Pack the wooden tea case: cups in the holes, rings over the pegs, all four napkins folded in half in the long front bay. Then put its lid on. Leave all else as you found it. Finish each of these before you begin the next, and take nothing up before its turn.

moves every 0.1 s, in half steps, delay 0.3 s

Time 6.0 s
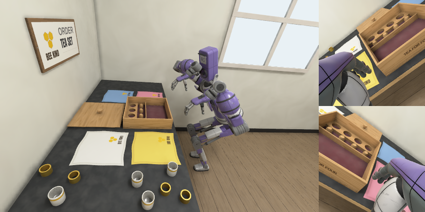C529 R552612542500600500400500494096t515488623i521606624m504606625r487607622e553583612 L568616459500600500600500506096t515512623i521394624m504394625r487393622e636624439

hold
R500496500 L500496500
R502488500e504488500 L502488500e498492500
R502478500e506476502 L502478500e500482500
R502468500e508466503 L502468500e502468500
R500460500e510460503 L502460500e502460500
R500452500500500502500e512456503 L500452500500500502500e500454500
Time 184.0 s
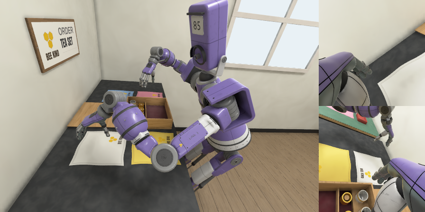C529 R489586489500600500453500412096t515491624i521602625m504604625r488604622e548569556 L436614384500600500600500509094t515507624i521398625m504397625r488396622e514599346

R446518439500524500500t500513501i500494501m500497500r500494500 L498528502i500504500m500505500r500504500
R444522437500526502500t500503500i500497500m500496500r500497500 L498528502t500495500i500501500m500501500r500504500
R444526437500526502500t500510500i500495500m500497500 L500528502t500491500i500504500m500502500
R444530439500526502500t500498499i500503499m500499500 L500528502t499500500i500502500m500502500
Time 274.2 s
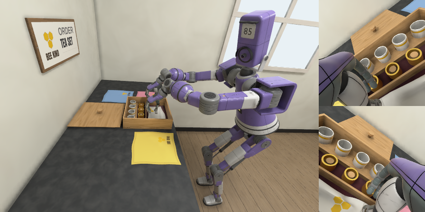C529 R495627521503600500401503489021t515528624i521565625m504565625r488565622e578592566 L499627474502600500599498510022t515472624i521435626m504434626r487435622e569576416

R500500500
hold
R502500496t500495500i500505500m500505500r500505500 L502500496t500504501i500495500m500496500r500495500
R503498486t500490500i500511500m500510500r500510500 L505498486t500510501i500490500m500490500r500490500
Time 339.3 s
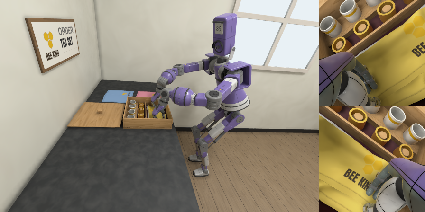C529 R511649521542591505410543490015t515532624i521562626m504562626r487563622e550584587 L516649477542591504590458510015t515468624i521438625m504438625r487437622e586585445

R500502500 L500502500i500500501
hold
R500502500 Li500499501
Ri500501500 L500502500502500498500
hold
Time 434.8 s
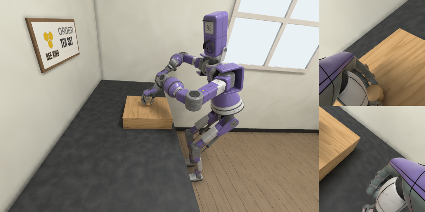C529 R511616573500600501401500486021t515529624i521565626m504566625r488566621e564566646 L489627497498600499600502506027t514475624i524433626m505433625r489457556e555583434

hold
hold
L502516500
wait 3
L502518500
L502522500
L502526500
L502528500
L502528500t504471490i498515495m500514494
L502528500
L502528498
L504530500
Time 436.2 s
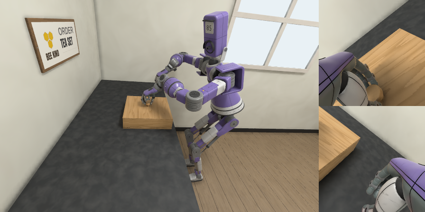C529 R511616573500600501401500486021t515529624i521565626m504566625r488566621e564566646 L489627497498600500600502506027t514476624i523434625m505434625r489457556e555584434

hold
L504528500
L504530500
hold
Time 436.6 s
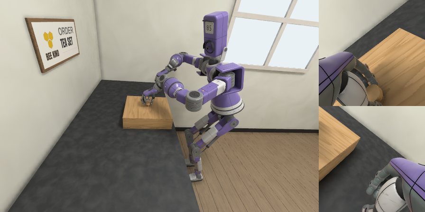C529 R511616573500600501401500486021t515529624i521565626m504566625r488566621e564566646 L489628497498600500600503506027t515477624i524435625m505435624r489457556e555584434

L504530500
hold
L500516500t502473491i498515496m500513496
hold
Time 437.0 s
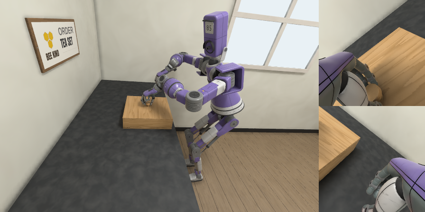C529 R511616573500600501401500486021t515529624i521565626m504566625r488566621e564566646 L489628497498600499600502506027t515477624i524435625m505435624r489457556e555585434

hold
hold
L500508500t502478493i499510497m500508497
L500510500t501490498i499505499m500504499
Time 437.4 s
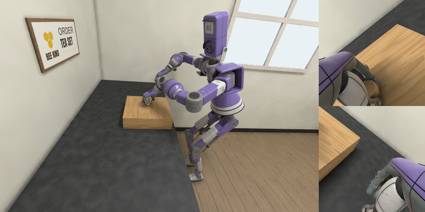C529 R511616573500600501401500486021t515529624i521565626m504566625r488566621e564566646 L489631497498600499600502506015t516470623i523439624m505439623r489457556e556586434

Lt500501500i499500500m500499500
L500508500t500501500i500499500
Lt500502500i500498500m500498500
L500506498t500502500i500497500m500498500
Lt500504500i500495500m500496500
L500504500t500512501i500485501m500488501r500502504
L500502500t499521501i500479500m501483501r501503506
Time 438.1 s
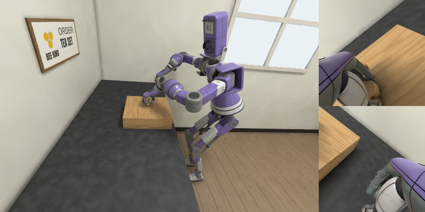C529 R511616573500600501401500486021t515529624i521565626m504566625r488566621e564566646 L489631497498600499600502506019t516472623i523438624m505438624r489457556e556586434

Lt499528501i500473500m501480501r501502507
L502502500t500531498i500473498m501481500r500500506
L502500500t500529496i500486500m500484500r500500504
Lt500513498i500496500m500489500
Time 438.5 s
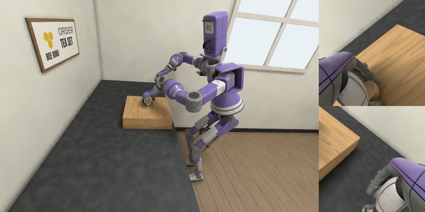C529 R511616573500600501401500486021t515529624i521565626m504566625r488566621e564566646 L489631497499600499600501506040t516481623i523425625m505426625r490459559e556585434

L500498500t500496501i500502501r500500501
Lt500489503
Lt500490502
hold
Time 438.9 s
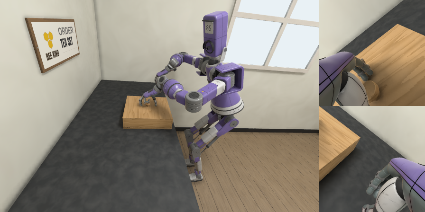C529 R511616573500600501401500486021t515529624i521565626m504566625r488566621e564566646 L489631497499600499600501506096t515515621i523402624m506405625r490460565e556585434

hold
L500490500
L500478500
L500464500500500498500
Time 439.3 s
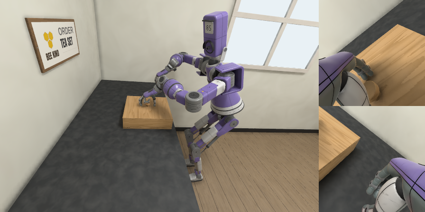C529 R511616573500600501401500486021t515529624i521565626m504566625r488566621e564566646 L489630497499600499600501506085t515503624i523403625m506403625r490460566e555585434

L500456500
L500446500
L502440498502500500500
L508442494e498466494
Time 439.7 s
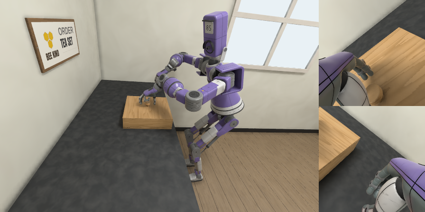C529 R511616573500600501401500486021t515529624i521565626m504566625r488566621e564566646 L489625497500600499600500506084t515502624i523403625m506403625r490460566e555582434

L513442489
L523448483
L529454478
L534458474
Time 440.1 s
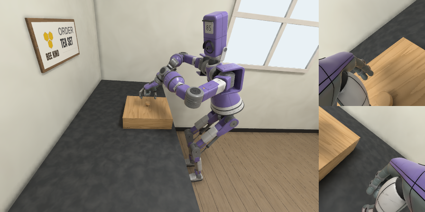C529 R511616573500600501401500486021t515529624i521565626m504566625r488566621e564566646 L490613496500600500600500506084t515502624i523403625m506403625r490460566e554577433

L538462472
L540472471
L538478472
L533484476
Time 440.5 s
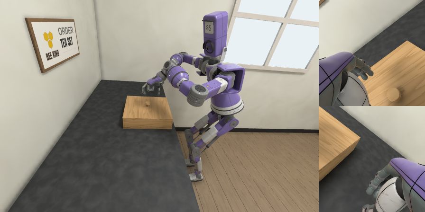C529 R511616573500600500401500485021t515529624i521565626m504566625r488566621e564566646 L496603492499600500600501506084t515502624i523403625m506403625r490460566e558572428

L529488480
L521492485
L515496489
hold
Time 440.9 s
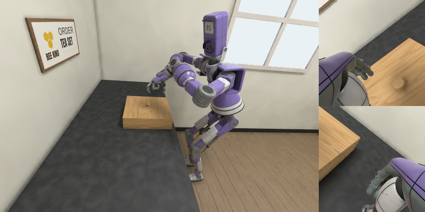C529 R511616573500600500401500486021t515529624i521565626m504566625r488566621e564566646 L504597486499600500600501506084t515502624i523403625m506403625r490460566e564570422

hold
hold
R502494504t500494500i500506500m500505500r500505500 L500500500
R502486508t500488500i500511500m500511500r500511500
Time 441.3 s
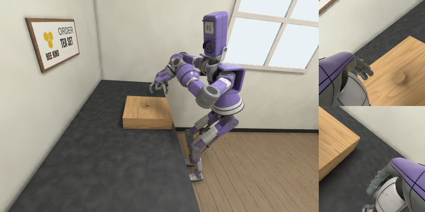C529 R511616573500600501401500486021t515529624i521565626m504566625r488566621e564566646 L508596483500600500600500506084t515502624i523403625m506403625r490460566e567570420

R505478512t500484500i500516499m500515500r500515500
R507472516t500482500i500517500m500516501r500517500
R507468518t500482500i500518500m500518500r500516501
R507466520t500487500i500513500r500513500
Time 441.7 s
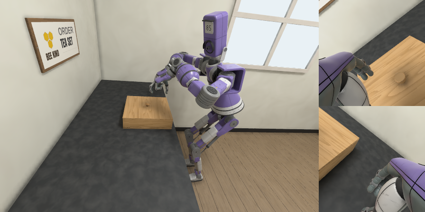C529 R511613574500600500401500485042t515519624i521575626m504576625r488576621e566565647 L508596483500600500600500506084t515502624i523403625m506403625r490460566e567570420

R509462521
R509464521t500497500
R507466520
R505468518
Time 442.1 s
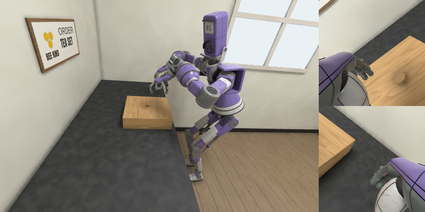C529 R513607578500600501401500485076t515502625i521593626m504592625r487592622e570563649 L508596483500600500600500506084t515502624i523403625m506403625r490460566e567570420

R505472516
R505478514
R503484510
R502490506
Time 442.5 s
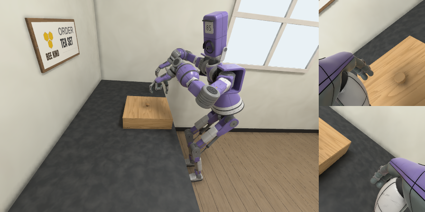C529 R514599582500600500401500485079t515500624i521594625m504593625r487594621e574562651 L508596483500600500600500506084t515502624i523403625m506403625r490460566e567570420

R502494504
hold
R500500500498500500500
hold
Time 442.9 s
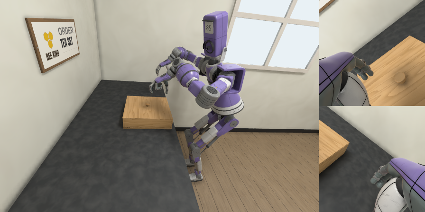C529 R515596584500600501401500486079t515500624i521594625m504593625r487594621e577561652 L508596483500600500600500506084t515502624i523403625m506403625r490460566e567570420

hold
hold
hold
hold
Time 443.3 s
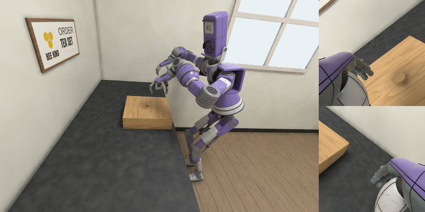C529 R515596584500600500401500485079t515500624i521594625m504593625r487594621e577561652 L508596483500600500600500506084t515502624i523403625m506403625r490460566e567570420

hold
hold
hold
hold
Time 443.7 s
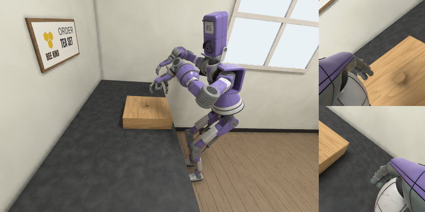C529 R515596584500600500401500486079t515500624i521594625m504593625r487594621e577561652 L508596483500600500600500506084t515502624i523403625m506403625r490460566e567570420

hold
hold
hold
hold
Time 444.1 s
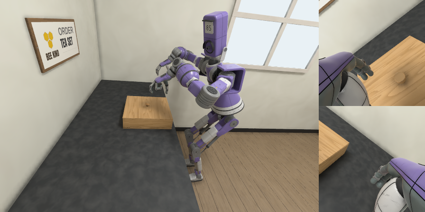C529 R515596584500600500401500486079t515500624i521594625m504593625r487594621e577561652 L508596483500600500600500506084t515502624i523403625m506403625r490460566e567570420

done
